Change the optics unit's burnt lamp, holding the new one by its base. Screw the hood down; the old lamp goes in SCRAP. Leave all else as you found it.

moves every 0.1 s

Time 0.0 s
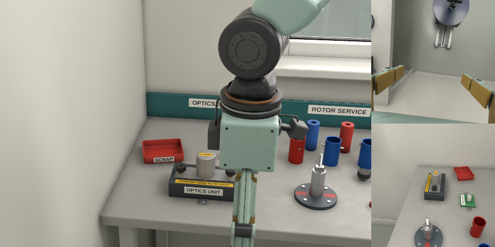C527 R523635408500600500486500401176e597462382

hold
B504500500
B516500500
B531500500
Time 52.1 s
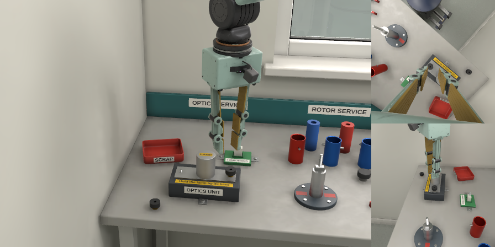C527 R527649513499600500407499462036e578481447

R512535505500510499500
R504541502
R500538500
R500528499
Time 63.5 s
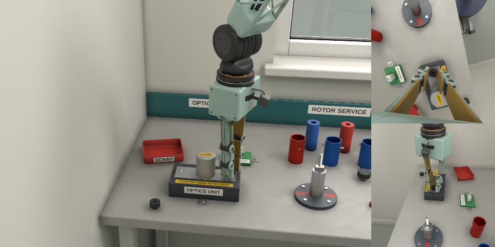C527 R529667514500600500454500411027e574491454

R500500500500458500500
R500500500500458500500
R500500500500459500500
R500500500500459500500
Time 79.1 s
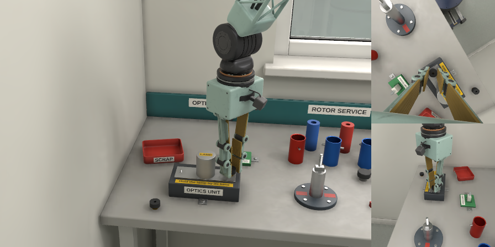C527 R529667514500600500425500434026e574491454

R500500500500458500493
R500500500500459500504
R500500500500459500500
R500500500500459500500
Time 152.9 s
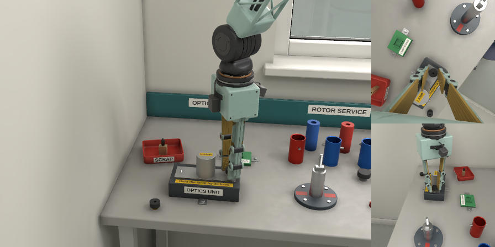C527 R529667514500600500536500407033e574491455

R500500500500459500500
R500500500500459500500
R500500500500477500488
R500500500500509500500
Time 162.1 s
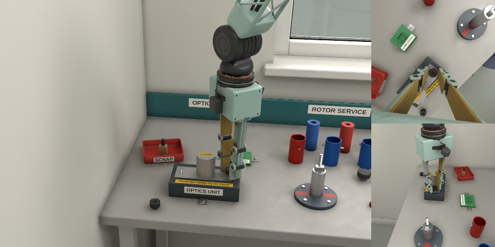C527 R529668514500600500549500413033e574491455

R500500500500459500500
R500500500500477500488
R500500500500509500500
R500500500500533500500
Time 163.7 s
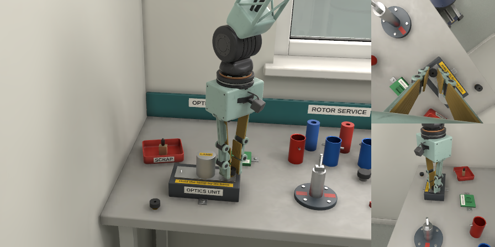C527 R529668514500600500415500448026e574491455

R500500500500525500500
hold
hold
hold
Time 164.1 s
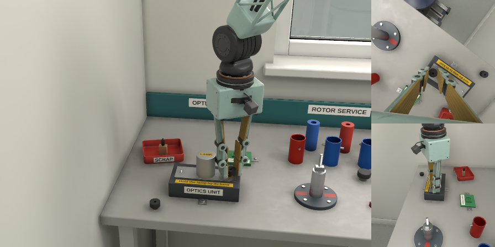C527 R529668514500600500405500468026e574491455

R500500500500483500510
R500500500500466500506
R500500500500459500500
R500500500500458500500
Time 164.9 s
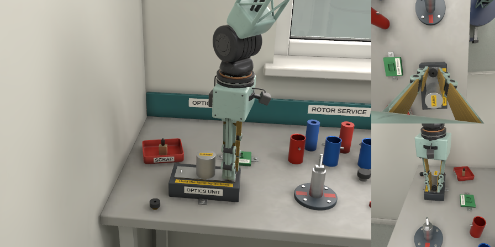C527 R529668514500600500476500403032e574491455

R500500500500459500500
R500500500500459500500
R500500500500459500500
R500500500500459500500
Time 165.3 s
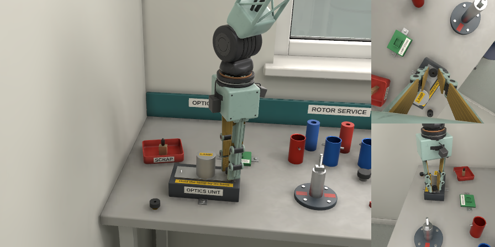C527 R529668514500600500535500406032e574491455

R500500500500459500500
R500500500500459500500
R500500500500476500486
R500500500500509500500
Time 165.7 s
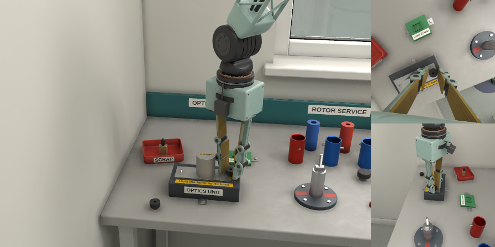C527 R529668514500600500577500436031e574492455

R500500500500533500500
R500500500500542500500
R500500500500542500500
R500500500500542500491
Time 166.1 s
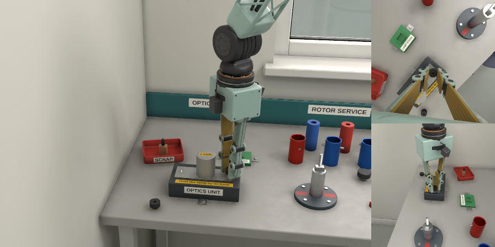C527 R529668514500600500534500406025e574491455

R500500500500541500500
R500500500500541500500
R500500500500541500500
R500500500500541500500
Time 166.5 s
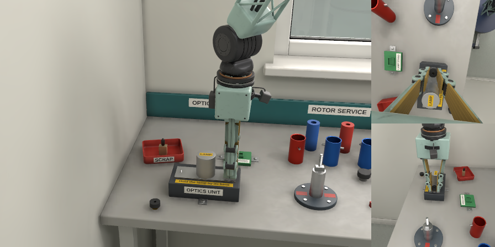C527 R529668514500600500474500403024e574491455

R500500500500541500500
R500500500500542500500
R500500500500542500500
R500500500500541500500
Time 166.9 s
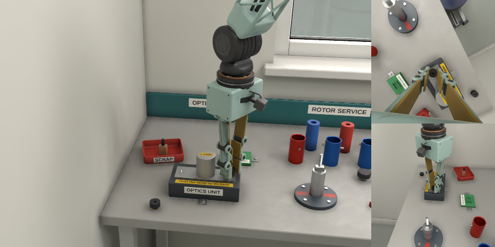C527 R529668514500600500423500436024e574491455

R500500500500535500510
R500500500500508500508
R500499500500477500500
R500499500500461500500
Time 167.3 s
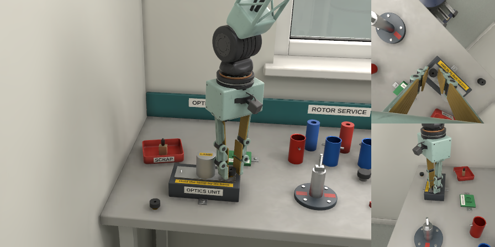C527 R529668514500600500415500447033e574491455

R500500500500458500500
R500501500500458500500
R500500500500459500500
R500500500500459500500
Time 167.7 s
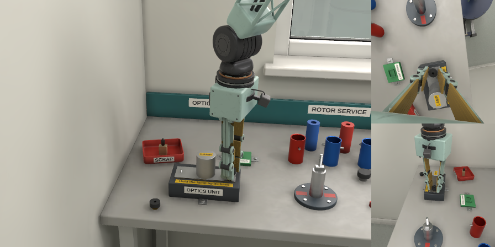C527 R529668514500600500461500408033e574491455

R500500500500459500500
R500500500500459500500
R500500500500459500500
R500500500500458500500
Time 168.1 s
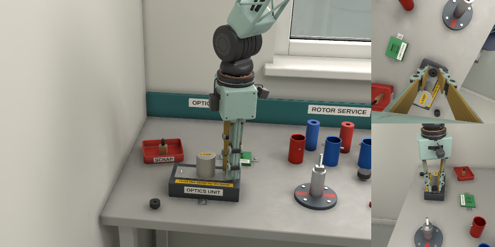C527 R529668514500600500521500402033e574491455

R500500500500458500500
R500500500500459500500
R500500500500459500500
R500500500500477500486
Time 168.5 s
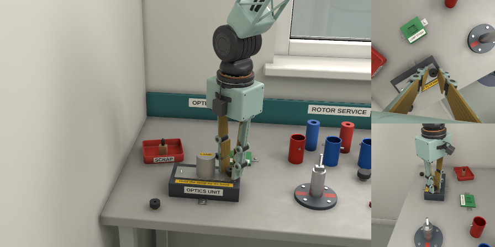C527 R529668514500600500573500432033e574492455

R500500500500509500500
R500500500500533500500
R500500500500542500500
R500500500500542500500
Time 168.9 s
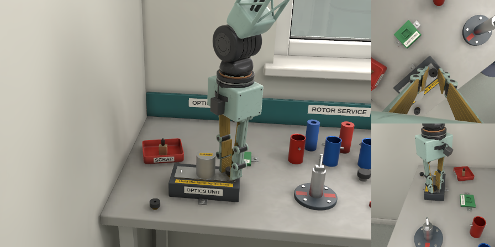C527 R529668514500600500554500416033e574491455

R500500500500541500500
R500500500500541500500
R500500500500541500500
R500500500500541500500
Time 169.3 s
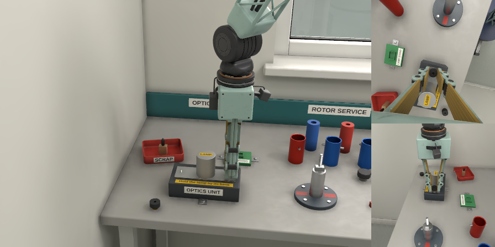C527 R529668514500600500489500401025e574491455

R500500500500541500500
R500500500500541500490
R500500500500541500500
R500500500500541500500
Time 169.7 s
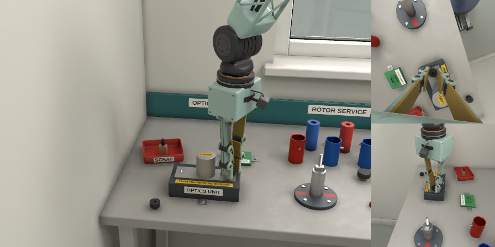C527 R529668514500600500434500424025e574491455

R500500500500542500500
R500500500500539500500
R500500500500524500500
R500500500500509500500
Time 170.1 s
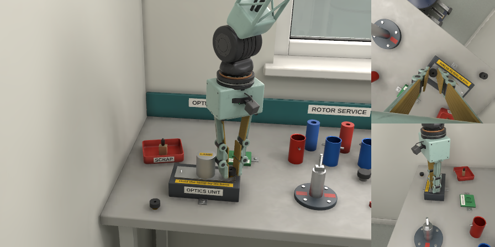C527 R529668514500600500406500466025e574491455

hold
hold
R500500500500483500510
R500500500500466500507
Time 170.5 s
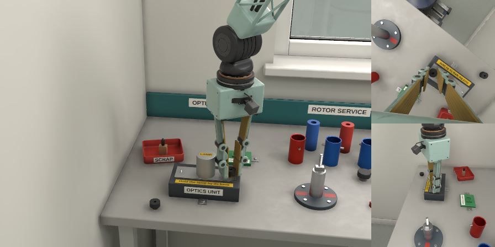C527 R529668514500600500409500460025e574491455

R500500500500459500500
R500500500500458500500
R500500500500458500500
R500500500500459500500
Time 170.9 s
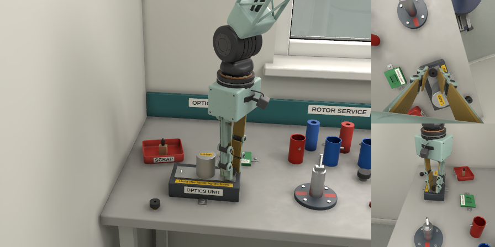C527 R529668514500600500442500419033e574491455

R500500500500459500500
R500500500500459500500
R500500500500459500500
R500500500500459500500
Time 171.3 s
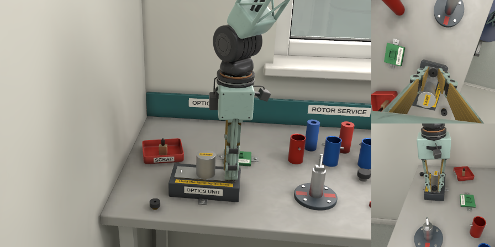C527 R529668514500600500506500400033e574491455

R500500500500459500500
R500500500500459500500
R500500500501458500500
R500500500501458500500
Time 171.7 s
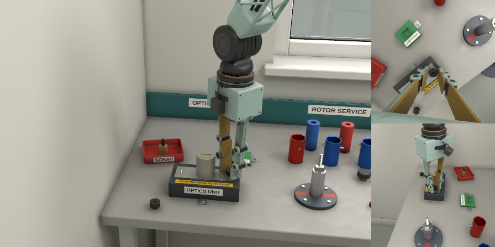C527 R529668514500600500562500422033e574491455

R500500500500477500486
R500500500500510500500
R500500500500533500500
R500500499500541500500
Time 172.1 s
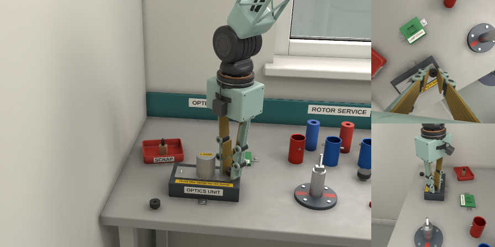C527 R529668514500600500561500421025e574491455

R500500500500542500500
R500500500500542500500
R500500500500542500492
R500500500500542500500
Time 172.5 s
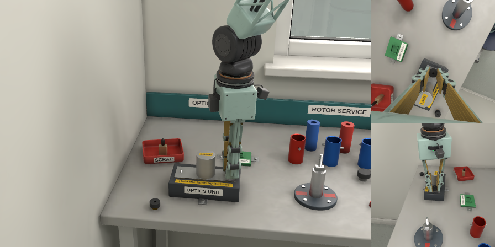C527 R529668514500600500505500400024e574491455

R500500500500490500500
hold
hold
hold
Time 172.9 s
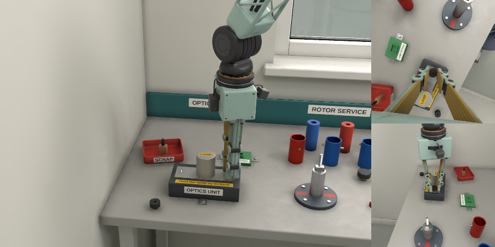C527 R529668514500600500513500401024e574491455

hold
R500500500500505500490
R500500500500511500500
R500500500500515500500
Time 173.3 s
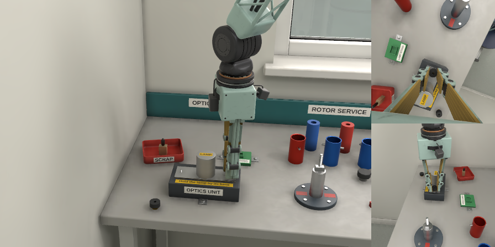C527 R529668514500600500507500400024e574491455

R500500500500515500500
R500500500500498500500
hold
hold
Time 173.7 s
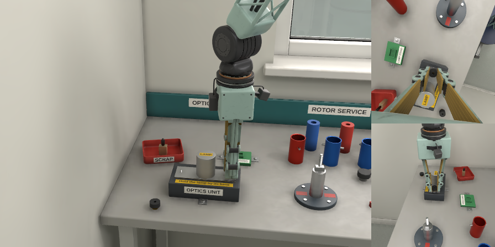C527 R529668514500600500502500400024e574491455

hold
hold
R500500500500498500511
hold
R500500500500499500500
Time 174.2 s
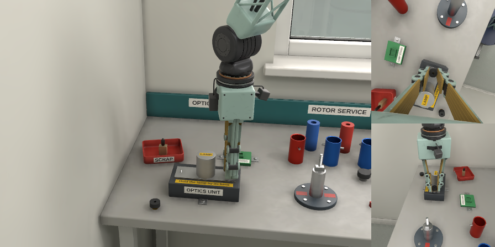C527 R529668514500600500504500400032e574492455

hold
hold
hold
R500487500
R500473500
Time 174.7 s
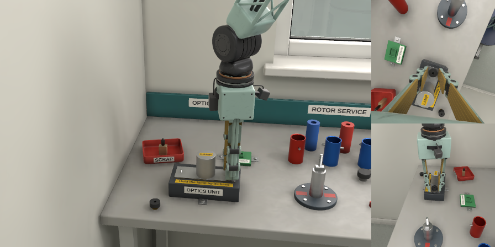C527 R529667514500600500504500400036e574491454

R500460500
R498458499
R489463495500496500500
R477472491500491499500
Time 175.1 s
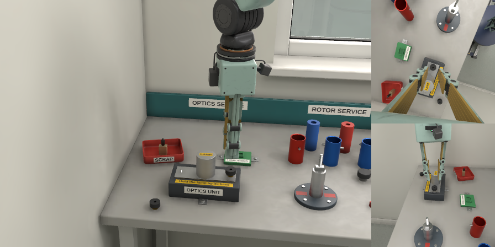C527 R527650513499600501506501400036e579481447

R464485487499484499500
R455493483499477499508
R451498480500473500500
R450501480500472500500
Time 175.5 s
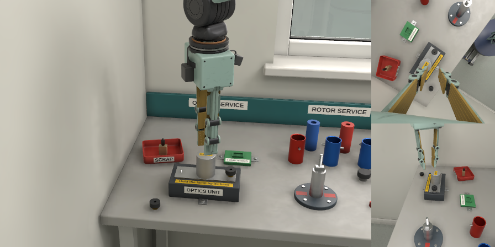C527 R510645507501600500535500406044e570483441

R451502481500472501500
R451503481499472501500
R454511481499472501500
R459521484500474502500
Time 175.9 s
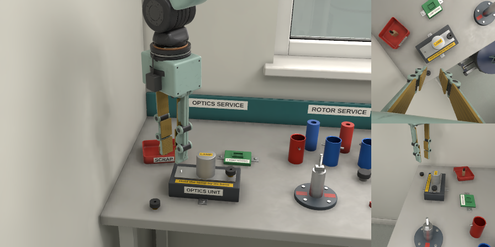C527 R490647499502600500570499428044e558489437

R469534488500481502500
R479541492500488502500
R489540497
R497531499
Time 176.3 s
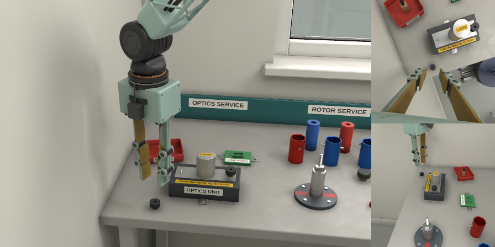C527 R480662496502600500583498444043e548500439

R501516500
hold
hold
hold
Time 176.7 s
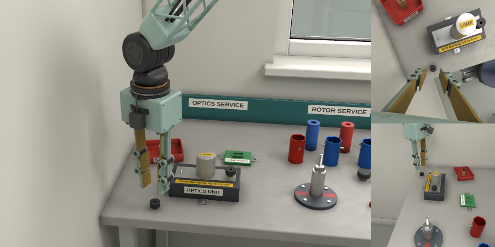C527 R480666495500600500583500444043e547502440

R500509501
R500517501
R500524501
R500524500
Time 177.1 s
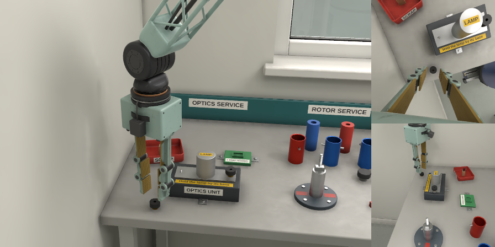C527 R480671496500600500582500443044e545505442

R500523500
R500519500
R500510500
R500504500
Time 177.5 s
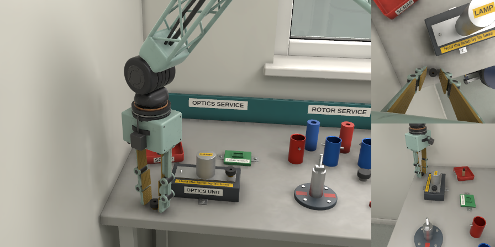C527 R480679496500600500582500443044e543510443

R500501500
R500500500500499500477
R500500500
R500500500500500500500
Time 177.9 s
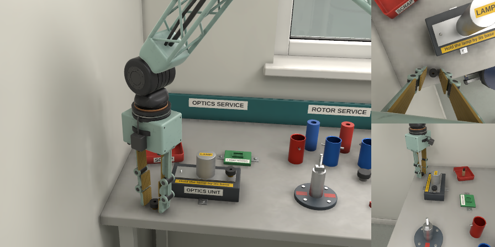C527 R480680496500600500583500444044e543510443

hold
hold
hold
hold
hold
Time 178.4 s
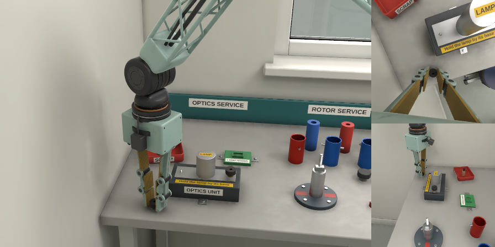C527 R480680496500600500583500444026e543510443

R500489500500500500490
R500476500
R501463501
R503461504
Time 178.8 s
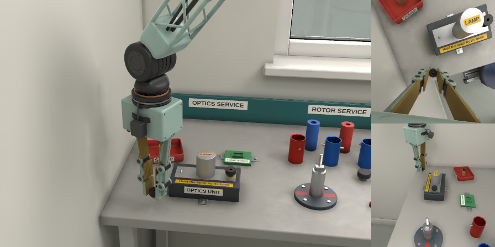C527 R480669496499600501583501444026e546505441

R508466511
R513475519
R519488528
R523496535
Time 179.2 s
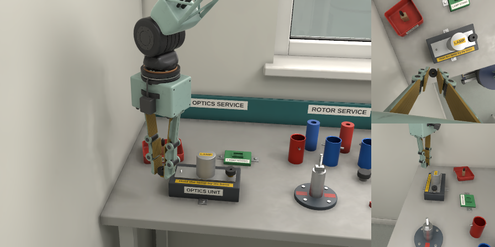C527 R486660505500600500583500444026e552499443

R525501538
R524503535
R518507526
R511510516
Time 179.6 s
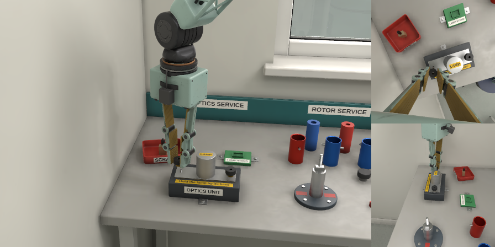C527 R495662518499600499583500444026e558502452

R504508507
R501503502
hold
R500500499
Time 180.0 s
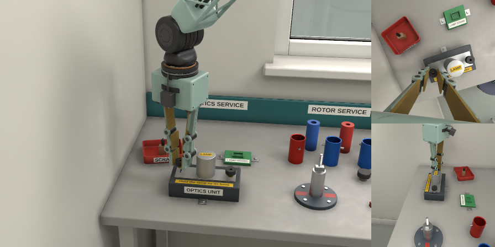C527 R496663519500600500583500444026e558503453

hold
hold
R500503500
R501507500
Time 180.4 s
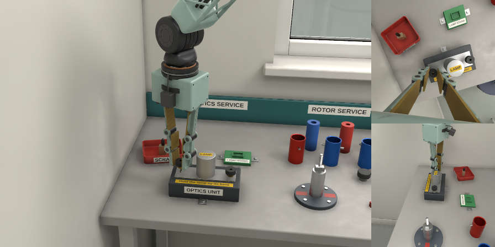C527 R496664519500600500583500444026e558503453

R501509500
R500508500500503500500
R500504500500517500500
R500501499500532500500
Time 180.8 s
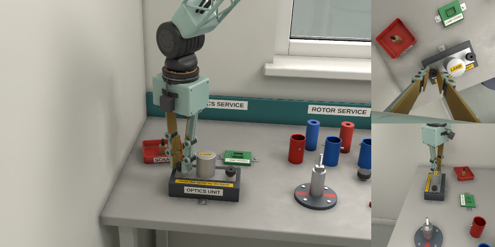C527 R496667519500600500573500431026e557505453

R500500500500540500500
R500500500500541500500
R500500500499541500500
R500500500500541500500
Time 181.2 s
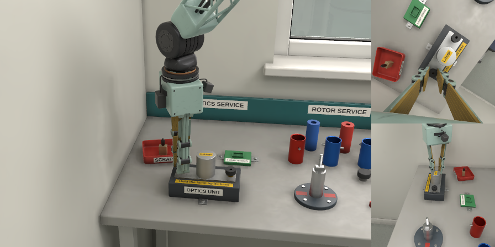C527 R496667519500600500521500402026e557505454

R500500500500541500500
R500500500500541500500
R500500500500541501500
R500500500500541501500
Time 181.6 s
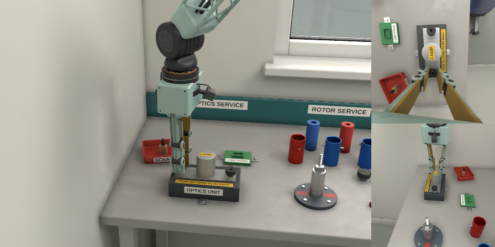C527 R496667519500600501462500408026e557505453

R500500500499541500500
R500500500499541500500
R500500500500542500500
R500500500500542501500
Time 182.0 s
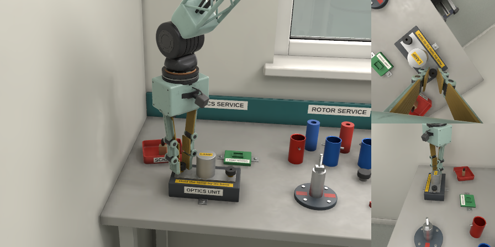C527 R496667519500600500416500446026e557505454

R500500500500532500500
R500500500500516500500
hold
hold
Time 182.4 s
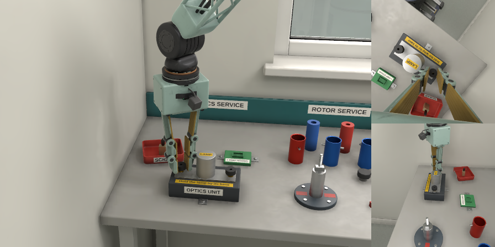C527 R496667519500600500406500466026e557505453

R500500500500483500510
R500500500500467500507
R500500500500459500500
R500500500500458500500
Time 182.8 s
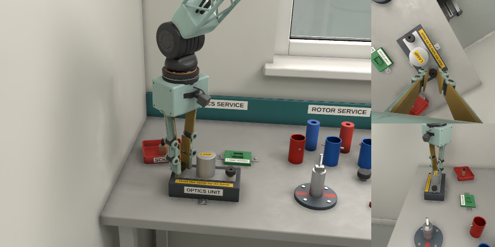C527 R496667519500600500431500428026e557505454

R500500500500458500500
R500500500500459500500
R500500500500459500500
R500500500500459500500
